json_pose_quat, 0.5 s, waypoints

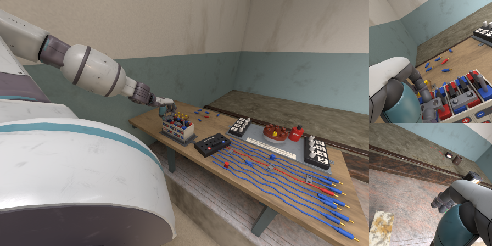R 805 -215 359, 0 0 -100, 100 -1 0, 119, tips 21 -14 152, 30 130 154, 6 130 155. L 341 747 127, 21 9 -97, -79 -57 -22, 4, tips 24 -40 133, 27 -73 136, 9 -56 79. Base. Head 70 31. Camera 192 85 497, 29 80 -52, 94 -34 0
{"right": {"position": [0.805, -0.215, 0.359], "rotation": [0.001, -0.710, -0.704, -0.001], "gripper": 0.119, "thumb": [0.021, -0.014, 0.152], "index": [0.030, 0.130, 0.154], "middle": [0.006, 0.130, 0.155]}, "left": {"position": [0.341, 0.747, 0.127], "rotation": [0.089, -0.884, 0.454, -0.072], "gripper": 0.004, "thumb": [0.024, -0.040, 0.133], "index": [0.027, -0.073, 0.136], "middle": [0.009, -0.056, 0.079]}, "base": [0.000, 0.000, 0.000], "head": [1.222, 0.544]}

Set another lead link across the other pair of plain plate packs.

{"left": {"position": [0.342, 0.747, 0.117], "rotation": [0.090, -0.887, 0.446, -0.075], "gripper": 0.000, "thumb": [0.025, -0.045, 0.131], "index": [0.028, -0.066, 0.132], "middle": [0.009, -0.056, 0.078]}}
